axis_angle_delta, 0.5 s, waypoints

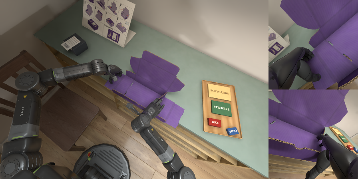R 576 -57 804, 19 8 -98, 95 -25 16, 96, tips 15 -37 106, 21 129 108, 3 132 107, -13 109 121, -30 124 85. L 627 238 823, -12 -4 -99, -99 11 12, 66, tips 15 -6 124, 21 -87 125, 4 -87 125, -12 -88 122, -28 -90 109. Base. Camera 319 -62 1602, 37 18 -91, 54 -84 5

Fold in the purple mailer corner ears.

right position: -0.3 0.1 -0.8; rotation: 0.36 0.92 -0.14 2.0; thumb: 0.0 0.0 0.0; index: -0.1 0.0 -0.1; middle: 0.3 -0.1 0.1; ring: 0.1 -1.4 0.3; little: -0.1 0.1 -0.1
left position: 0.1 0.0 0.2; rotation: -0.29 0.95 -0.11 1.5; gripper: 7.1; thumb: 0.0 0.0 0.0; index: 0.0 0.0 0.1; middle: 0.0 -1.2 0.2; ring: 0.0 0.0 0.0; little: 0.0 0.0 0.0
base: 0.0 0.0 0.0
